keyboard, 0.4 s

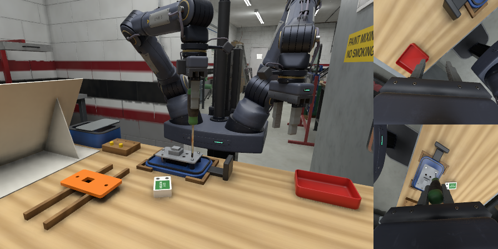R 18 104 571, -1 100 0, 16 0 -99, 29. L 268 165 555, 0 100 0, -27 0 96, 52. Base. Camera 1198, 0 28 96, 100 -1 0

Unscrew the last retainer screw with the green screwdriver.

R> e49 x29
